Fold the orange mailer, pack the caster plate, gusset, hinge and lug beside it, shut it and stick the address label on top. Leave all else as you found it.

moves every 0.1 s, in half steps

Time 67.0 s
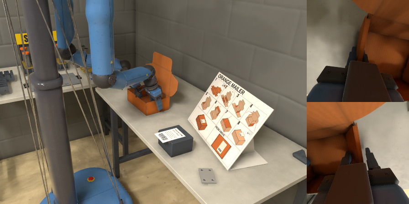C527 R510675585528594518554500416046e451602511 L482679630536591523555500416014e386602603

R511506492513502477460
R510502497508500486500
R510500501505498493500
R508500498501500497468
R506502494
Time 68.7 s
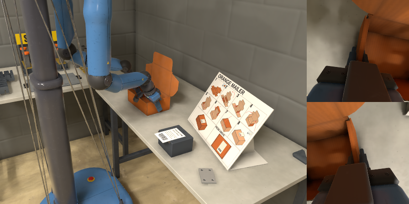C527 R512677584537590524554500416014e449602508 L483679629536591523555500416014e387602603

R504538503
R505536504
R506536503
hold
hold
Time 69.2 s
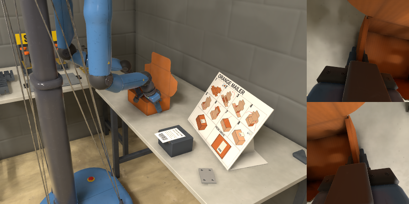C527 R511679584535591522554500416014e449602508 L483679629536590523555500416014e387602603

hold
R506526503504500495540 L497514504504500498540
R506518503504500495540 L497508504504500498540
R506508503504500495540 L498504505503500496540
R506492506503500496540 L498492505500500500540
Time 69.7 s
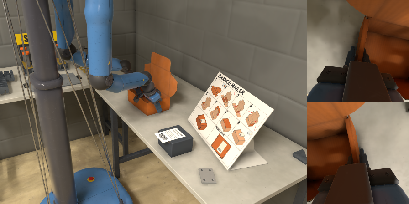C527 R511679584535591523554500416021e449602508 L482678630535591523555500417028e386602603

R506450506494502510540 L497450504492500511535
R505404502486500524540 L499404503485500522500
R506382490483498527536 L488386502481496528500
R507384476486496524500 L471388505481488528500
R517400447493492513500 L440410510487474518500
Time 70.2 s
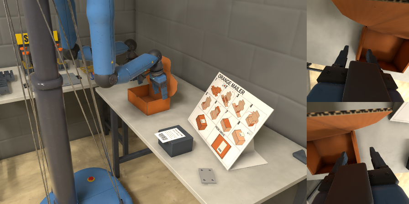C527 R514652581517598512555501417077e452602513 L478652631515598511561500421056e392602604

R525418420500488500500 L410432515493462508500
R526428406505486493500 L391446516497458504500
R528432401508486489500 L383452516499456503500
R529436400509486488500 L384456518500454500500
R532442408508488489500 L388456520500454500500
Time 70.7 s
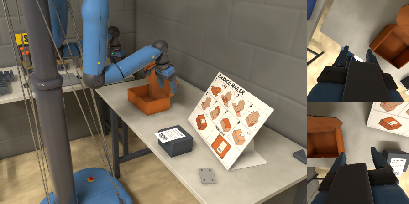C527 R521635557521596520565502424079e442601508 L451639635509599513585499448056e374600596

R521464443502492492500 L388456520499454503500
L396458518501458502500
L435474510501474502500
hold
hold
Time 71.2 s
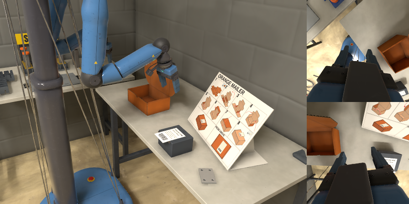C527 R524630550524595522567500426079e440601509 L430631638505599515597499474056e366595583

hold
hold
hold
R499498498 L495498498
hold
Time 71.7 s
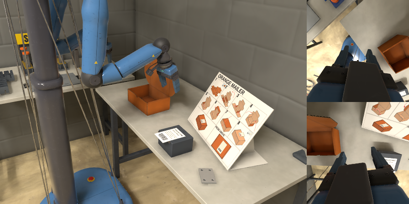C527 R524630550524595522567500426079e440601509 L430631638504599515597500474056e366595583

R499500498
hold
hold
hold
B500498500
B501493500
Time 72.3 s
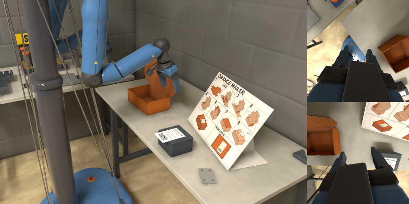C527 R524630550524595522567500426079e440601509 L430631638504599515597500474056e366595583

B501487500
B501481500
B502475500
B503470500
B503465500
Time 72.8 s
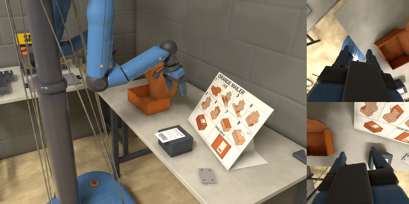C527 R531630541524595522567500426079e447601500 L437631629504599515597500474056e373595574

B503461500
B503457500
B503453501
B504450501
B504447500
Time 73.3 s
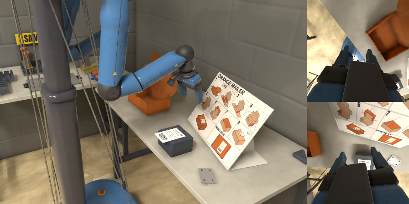C527 R546630521524595522568500426079e462601480 L451631610504599515597500474056e388595554

B504444500
B504442500
B505441500
B504441500
B504441501
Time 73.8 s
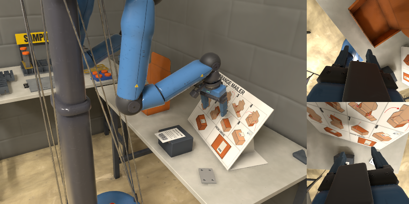C527 R568630493524595522568500426079e482601455 L474631581504599515597500474056e408595529

B504441501
B505442500
B504444500
B504446500
B504448500
